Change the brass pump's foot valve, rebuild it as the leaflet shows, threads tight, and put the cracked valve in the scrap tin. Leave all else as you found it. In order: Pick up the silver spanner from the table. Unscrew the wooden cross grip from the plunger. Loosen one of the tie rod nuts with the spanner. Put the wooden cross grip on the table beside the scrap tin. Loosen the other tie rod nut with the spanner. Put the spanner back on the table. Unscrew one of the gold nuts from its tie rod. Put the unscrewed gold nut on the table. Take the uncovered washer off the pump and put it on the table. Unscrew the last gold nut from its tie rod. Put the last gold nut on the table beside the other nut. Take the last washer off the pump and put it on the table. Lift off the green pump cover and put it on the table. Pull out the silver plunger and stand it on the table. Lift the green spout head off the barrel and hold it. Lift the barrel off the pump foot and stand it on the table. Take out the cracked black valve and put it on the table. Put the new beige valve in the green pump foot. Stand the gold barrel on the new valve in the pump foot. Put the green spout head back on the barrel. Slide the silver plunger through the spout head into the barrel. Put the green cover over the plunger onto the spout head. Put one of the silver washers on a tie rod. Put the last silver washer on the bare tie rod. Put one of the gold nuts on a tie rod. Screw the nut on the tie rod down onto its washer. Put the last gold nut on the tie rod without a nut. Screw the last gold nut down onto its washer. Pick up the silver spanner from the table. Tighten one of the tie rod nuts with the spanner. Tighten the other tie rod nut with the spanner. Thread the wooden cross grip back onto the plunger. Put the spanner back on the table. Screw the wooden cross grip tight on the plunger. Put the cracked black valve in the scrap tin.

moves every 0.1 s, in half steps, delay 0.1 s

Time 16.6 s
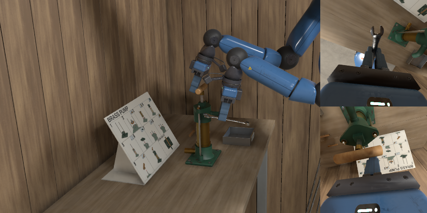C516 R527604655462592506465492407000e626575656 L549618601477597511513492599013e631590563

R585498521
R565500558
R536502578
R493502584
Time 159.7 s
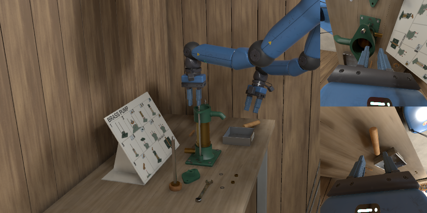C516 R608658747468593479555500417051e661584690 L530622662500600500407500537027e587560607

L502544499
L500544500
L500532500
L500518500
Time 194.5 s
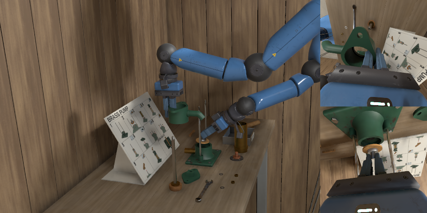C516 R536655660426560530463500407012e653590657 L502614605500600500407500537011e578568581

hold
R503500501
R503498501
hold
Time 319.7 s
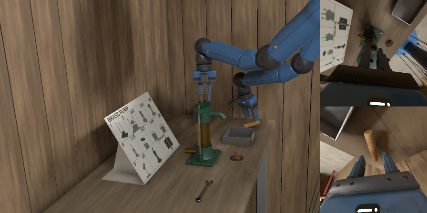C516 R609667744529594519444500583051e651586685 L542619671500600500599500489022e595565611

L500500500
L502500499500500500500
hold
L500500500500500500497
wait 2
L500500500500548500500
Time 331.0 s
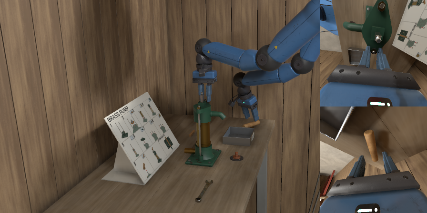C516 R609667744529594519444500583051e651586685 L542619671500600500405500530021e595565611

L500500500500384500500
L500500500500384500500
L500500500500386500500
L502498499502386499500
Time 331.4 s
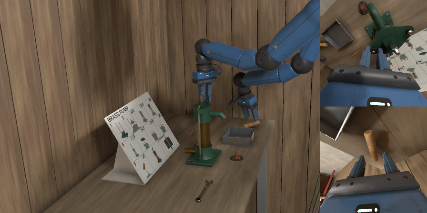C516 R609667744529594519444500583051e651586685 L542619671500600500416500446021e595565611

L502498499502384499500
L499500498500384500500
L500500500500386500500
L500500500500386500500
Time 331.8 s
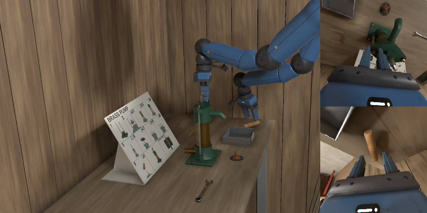C516 R609667744529594519444500583051e651586685 L542619670500600500487500401021e595565611

L500500500500384500500
L500498500500384500500
L502498499500386500500
L502498499500386500500
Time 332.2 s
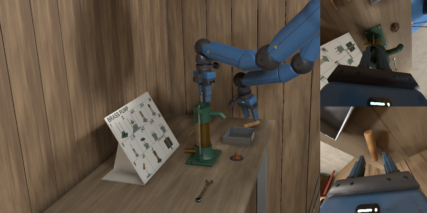C516 R609667744529594519444500583051e651586685 L542619671500600500567500426021e595565611

L500500500500392500488
L500500500500432500500
hold
hold
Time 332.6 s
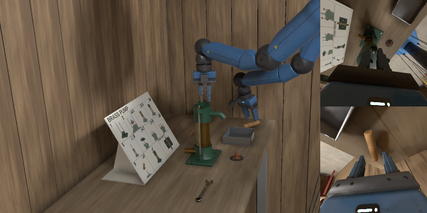C516 R609667744529594519444500583051e651586685 L542619671500600500599500489016e595565611

L500500500500508500500
L500500500500548500500
L500500500500592500500
L502500499500612500500
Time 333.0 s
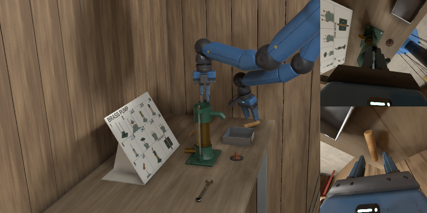C516 R609667744529594519444500583051e651586685 L542619671500600500597500475012e595565611

L502500499502614499500
L502500499500616500500
L502500499500616500500
L502500499500614500500
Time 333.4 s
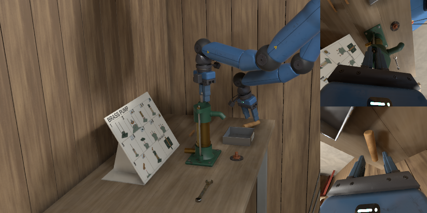C516 R609667744529594519444500583051e651586685 L542619671500600500544500410012e595565611

L502500499500614500500
L501500497500616500500
L501500497499616498500
L501500497497614499500
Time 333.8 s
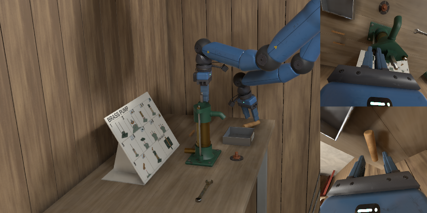C516 R609667744529594519444500583051e651586685 L542619671500600501460500408012e595565611

L501500497500614500500
L501500497500616500500
L501500497500616500500
L501500497500614500500
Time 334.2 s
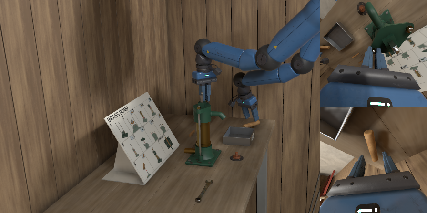C516 R609667744529594519444500583051e651586685 L542619671500600500404500472012e595565611

L501500497500614500500
L501500497498616501500
L501500497498616501500
L501500497500614500500
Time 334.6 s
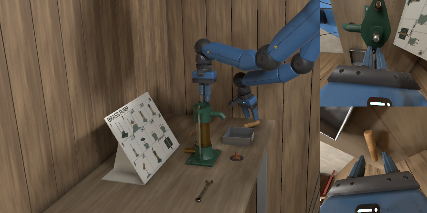C516 R609667744529594519444500583051e651586685 L542619671500600500417500555012e595565611

L499500498500614500500
L499500498500616500500
L499500498500616500500
L499500498500614500500
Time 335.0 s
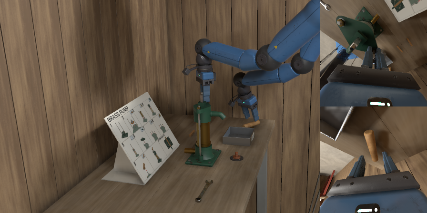C516 R610667744529594519444500583051e651586685 L542619671500600500489500599012e595565611

L499500498500606500509
L499500498500566500500
L499500498500524500500
hold
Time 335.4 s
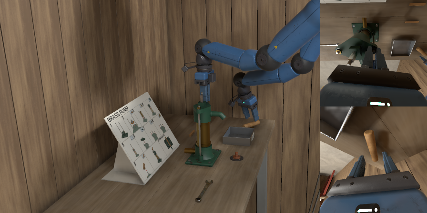C516 R609667744529594519444500583051e651586685 L542619671500600500557500582012e595565611

hold
hold
L501498502500492500500
L501498502500452500500
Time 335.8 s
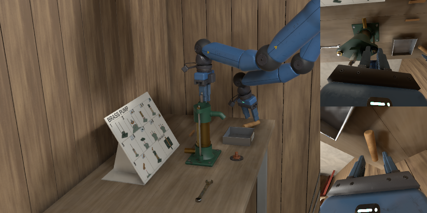C516 R609667744529594519444500583051e651586685 L542620670500600500558500581021e595565611

L502500499500408500500
L502500499500388500500
L500500500500386500500
L500498500500386500500
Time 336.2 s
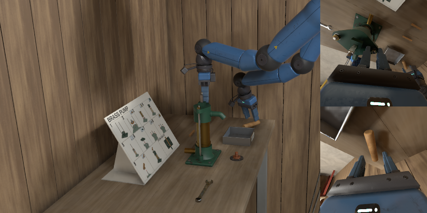C516 R609667744529594519444500583051e651586685 L542620671500600500504500600021e595565611

L500498500500384500500
L500500500498384501500
L500500500498386501500
L502498499500386500500
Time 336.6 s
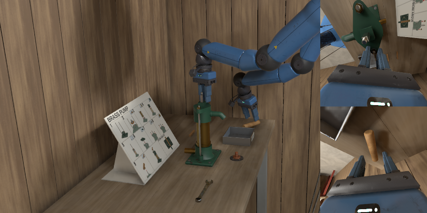C516 R609667744529594519444500583051e651586685 L542620671500600500426500568021e595565611

L502498499500384500500
L499500498500384500500
L500500500500386500500
L500500500500386500500
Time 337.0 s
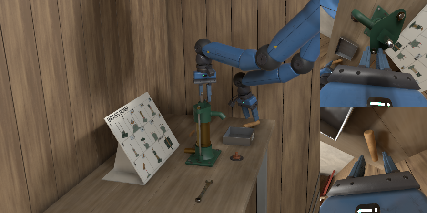C516 R609667744529594519444500583051e651586685 L542619671500600500401500487021e595565611

L500500500500384500500
L502500499500384500500
L502498499500386500500
L500498500500386500500
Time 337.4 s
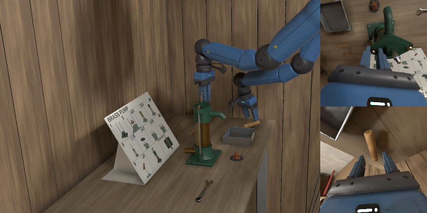C516 R609667744529594519444500583051e651586685 L542620671500600500446500416021e595565611

L500500500500384500500
L500500500500384500500
L500500500500386500500
L500498500501386502500
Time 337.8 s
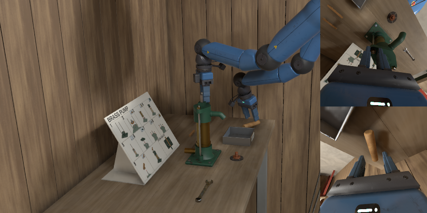C516 R609667744529594519444500583051e651586685 L542620671501600500530500405021e595565611

L502498499501384502500
L502500499500384500500
L500500500500392500486
L500498500500434500500
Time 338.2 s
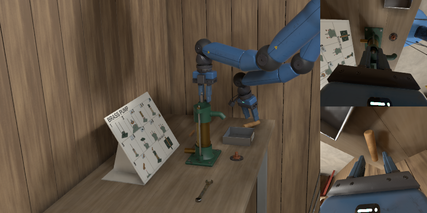C516 R609667744529594519444500583051e651586685 L542620671500600500592500461021e595566611

L500500500500478500500
hold
L502500499500500500500
hold
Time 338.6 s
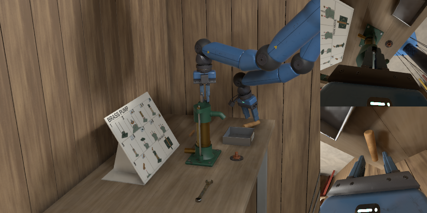C516 R609667744529594519444500583051e651586685 L542619671500600500600500490012e595565611

L502500499500500500495
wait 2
L502500499500544500500
L502500499500588500500
L502500499500604500500
L502500499500604500500
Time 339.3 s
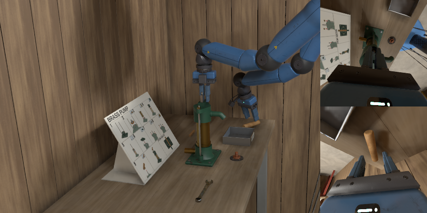C516 R609667744529594519444500583051e651586685 L542619671500600500591500459012e595565611

L502500499500604500500
L502500499500604500500
L502500499500604500500
L502500499499604498500
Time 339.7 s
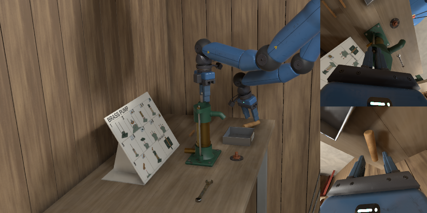C516 R609667744529594519444500583051e651586685 L542620671500600500535500406012e595566611

L501500497499604498500
L501500497500604500500
L501500497500604500500
L501500497500598500500
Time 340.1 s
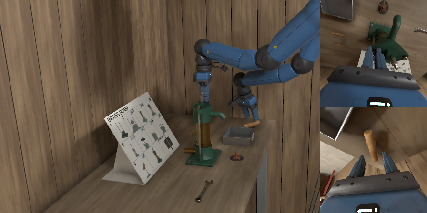C516 R609667744529594519444500583051e651586685 L542620671500600500458500409012e595565611

L501500497500560500500
L501500497500520500500
hold
hold
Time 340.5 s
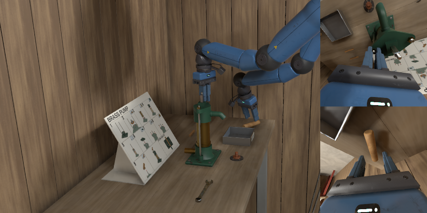C516 R609667744529594519444500583051e651586685 L542620671500600500422500438012e595565611

L501500497498526501500
L501500497498552501500
L501500497500562500500
L501500497500562500500
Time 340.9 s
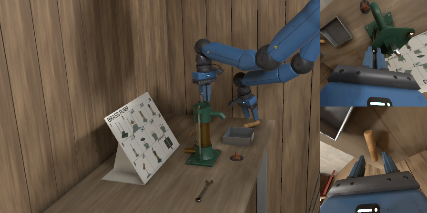C516 R609667744529594519444500583051e651586685 L542620671500600500411500455012e595565611

L501500497500562500500
L501500497498560501500
L501500497497544499500
L501500497499528498500
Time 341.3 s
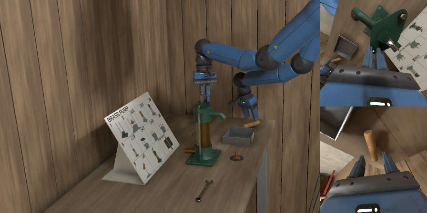C516 R609667744529594519444500583051e651586685 L542620671500600500400500500012e595565611

L501500497500522500500
L501500497500520500500
L501500497500520500500
L501500497500524500500
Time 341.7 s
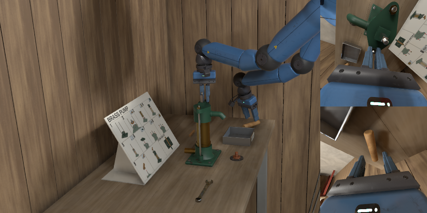C516 R609667744529594519444500583051e651586685 L542620671500600500402500519012e595565611

L501500497500538500500
L501500497500550500500
L501500497500544500500
L501500497498530501500
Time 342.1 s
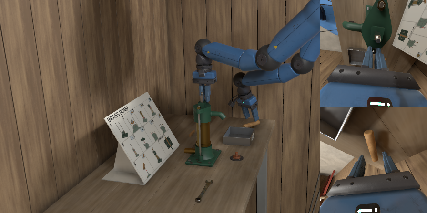C516 R609667744529594519444500583051e651586685 L542620671500600500411500545012e595565611

L501500497498522501500
L501500497500522500500
L501500497500522500500
L501500497500520500500
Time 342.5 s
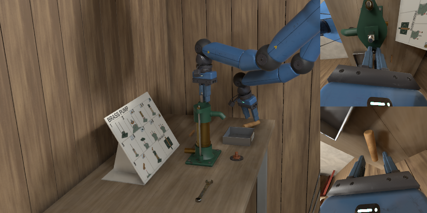C516 R609667744529594519444500583051e651586685 L542620671500600500422500562012e595565611

L502498499500498500500
hold
hold
hold
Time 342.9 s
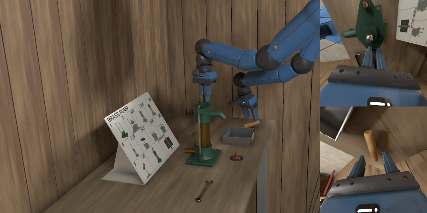C516 R609667744529594519444500583051e651586685 L542620671500600500424500565012e595565611

hold
R502490499 L501498497500498500514
R502482499
R500486500
R500498500 L502498499500500500500
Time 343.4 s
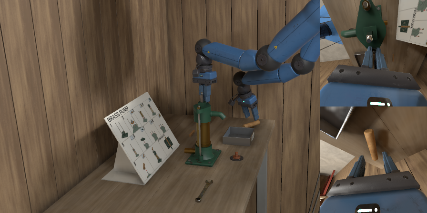C516 R609666744529594519444500583051e652587684 L542620671500600500424500565012e595565611

R500508500 L500498500
R500514500
R500510500 L498500501
L498498501
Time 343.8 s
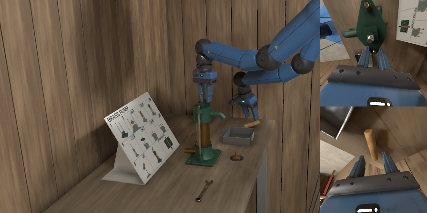C516 R610667744529594519444500583051e651586685 L542619671500600500424500565026e595565611

L500486500
L502472499500500500516
L505468496500496500500
L510470492500490500500
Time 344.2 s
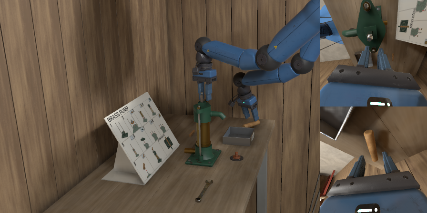C516 R609667744529594519444500583051e651586685 L542617671500600500424500565026e595565611

L524478480503472501500
L541488467505452502500
L544502448507432501500
L539510435507418501500
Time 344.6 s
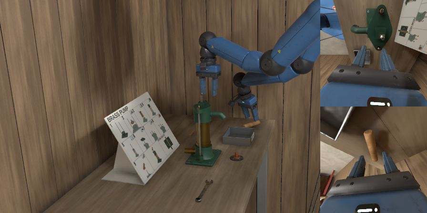C516 R609667745529594519444500583051e651586685 L547612667498600502412498547042e599571607

L520522421507410501500
L500532414506404498500
L486542411504402494500
L479550414502402495500
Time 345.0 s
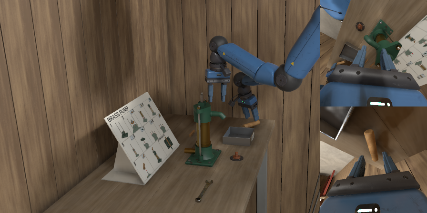C516 R610667744529594519444500583051e651586685 L552616650495600505402496482042e608582593

L476558417502402495500
L474560418501402493500
L473560416500402494500
L471560417500402496500
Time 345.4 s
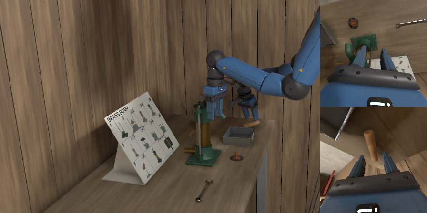C516 R609667744529594519444500583051e651586685 L546628632497600504440501420042e611587583

L473562416500402496500
L471560417500400496500
L472560419499400496500
L472560419499402498500
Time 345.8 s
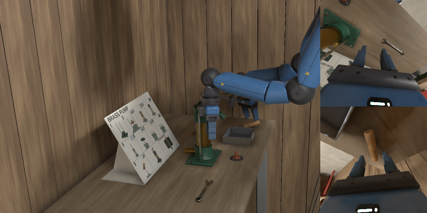C516 R610667744529594519444500583051e651586685 L540642613498600502511503401042e612589576

L472560419499404498500
L474560424499410498500
L479554435497422499500
L484548448497438499500
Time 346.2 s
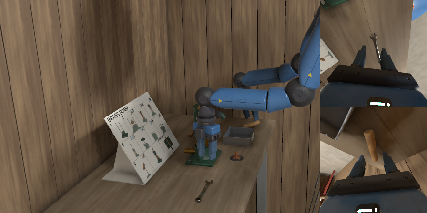C516 R610667744529594519444500583051e651586685 L534655596500600501574501433042e610589571

L489540466498460501500
L493534481498478501500
L497530493
L499524498501498502500
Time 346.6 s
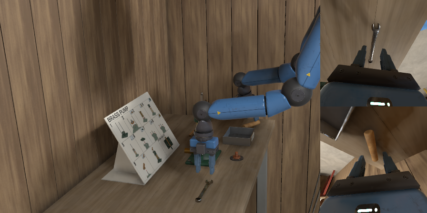C516 R609667744529594519444500583051e651586685 L531665588501600500592499462042e606587569

L503514501
L503504501500500500500
hold
hold
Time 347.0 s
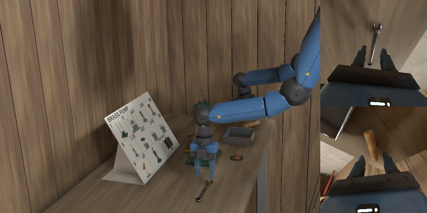C516 R609667744529594519444500583051e651586685 L531669588500600500593500463042e606587570

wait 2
R500500500
hold
R500500500
hold
R500500500
hold
L500500500
L498508501
L498518501
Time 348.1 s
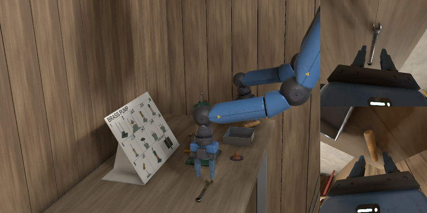C516 R609667744529594519444500583051e651586685 L531669588500600500593500463042e606587570

L498530501
L499538503
L501542502
L500540500
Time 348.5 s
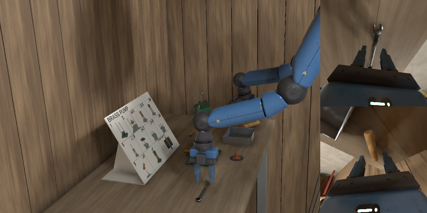C516 R609667744529594519444500583051e651586685 L531675588500600500593500463042e603586570

L500528500
L500516500
L500506500
hold
